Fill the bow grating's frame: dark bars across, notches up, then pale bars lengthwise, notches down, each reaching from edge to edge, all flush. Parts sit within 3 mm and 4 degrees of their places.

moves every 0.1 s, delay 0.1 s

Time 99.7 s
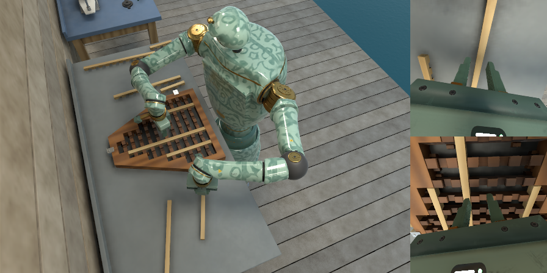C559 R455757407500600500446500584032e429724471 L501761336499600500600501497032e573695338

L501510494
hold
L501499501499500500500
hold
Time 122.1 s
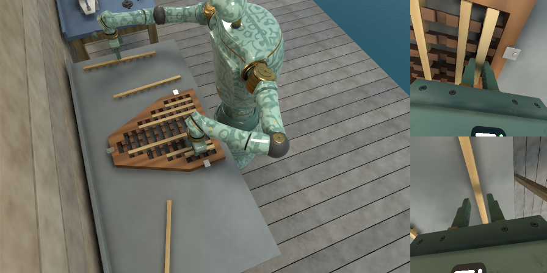C559 R385762535500600501467499595033e443725573 L493760384494600498536500407015e565703362

R500508500 L501504501499500502500
R500509500 L502502501
R501509500 L503501501500500500500
R501508500 L502502501501500497500
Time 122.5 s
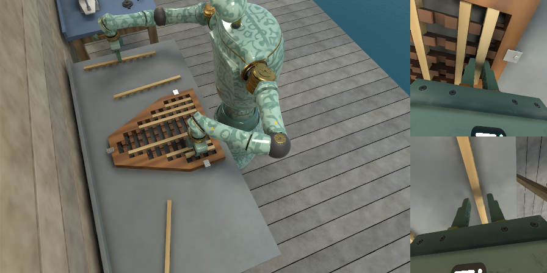C559 R385766535500600501467499595033e444728573 L493762384493600497536500407015e566704362

R500508500 L501504501502500495500
R500508500 L501505501502500496500
R501506501 L500505501501500497500
L501506500
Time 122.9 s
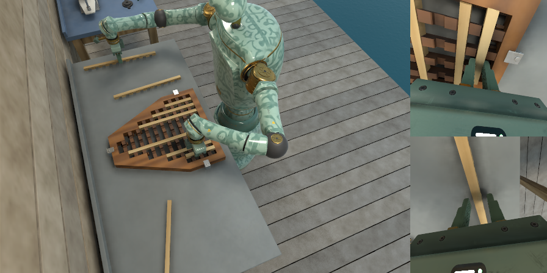C559 R385769535500600501467499595033e444730573 L493764384499600500536500407015e563704362

R501500500 L501507500
L500507500
L500506500
L500503500
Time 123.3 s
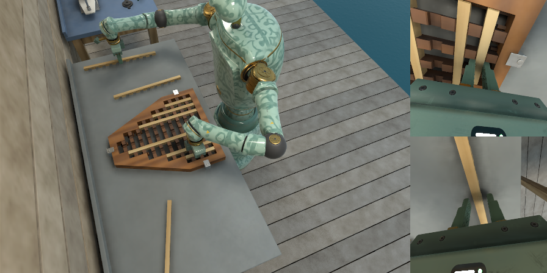C559 R385770535500600501467499595033e444730573 L493766384499600500536500407015e562705362

R500500500
hold
hold
R500500500500500500467 L500503500500500500517
hold
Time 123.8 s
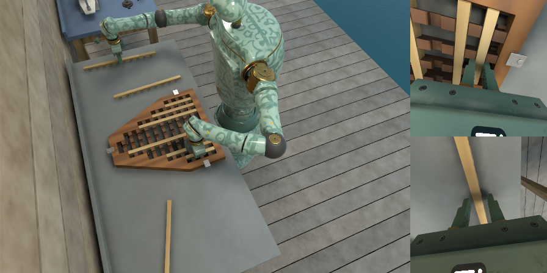C559 R385770535500600501467499595025e444730573 L493767384499600500536500407030e562705362

hold
hold
R501497501 L501497500
R501486500 L501486500
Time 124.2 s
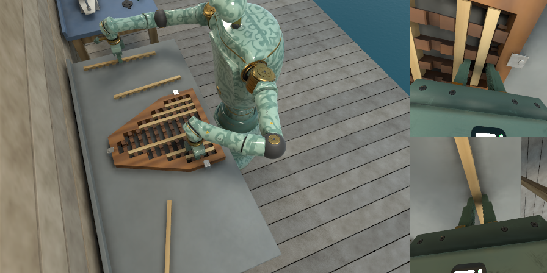C559 R385770535500600501467499595016e444730573 L493767384499600500536500407032e562705362

R501473499 L500475500
R506469494 L500477496500498500500
R512471485 L498484491500495500500
R521479473500500499500 L497492483500491500500
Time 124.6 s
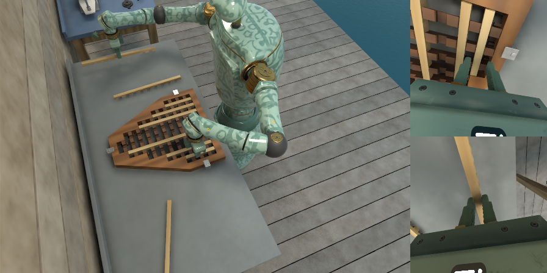C559 R387758532500600501468499595016e442723574 L493758382499600500540500408032e563702362

R529487463 L496498477500488500500
R532494458500499499500 L495500475500486500500
R533498457 L494500475500486500500
R533499457 L494500475500486500500
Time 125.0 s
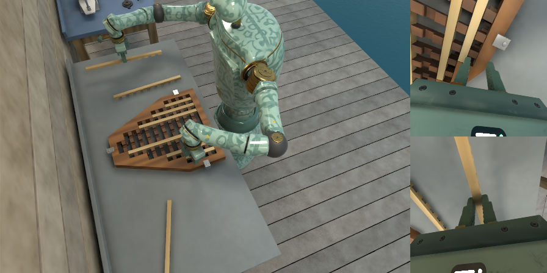C559 R400754514500600501467499594016e441720570 L490758371500600500557500418032e562702362

R532500458 L495500475500486501500
R532500458 L495499476499486501500
R533499458500499500500 L495499475499486500500
R532499458e497500470 L495500475500486500500
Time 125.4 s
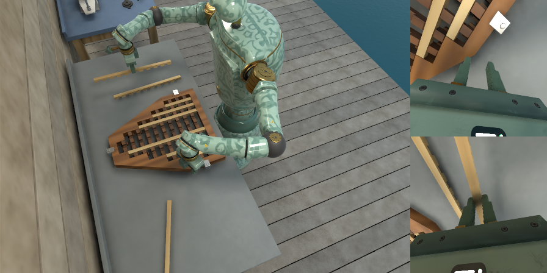C559 R414754495500600501466499594016e439718560 L488758360499600500574500432032e561702362

R532499458 L495500475500486500500e492497500
R532500459500499499500 L495499476499486500500e491495500
R532499459 L494498476499486500500
R531499459 L494499476500486500500
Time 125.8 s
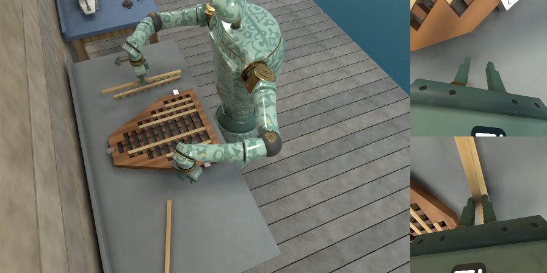C559 R428754476500600502465499594016e438717545 L485758349500600499587500450032e557701362

R531499458 L495500475500486500500
R531499459499499500500 L495500475499487501500
R532500459 L495499476499487501500
R532499459 L495499476500486500500
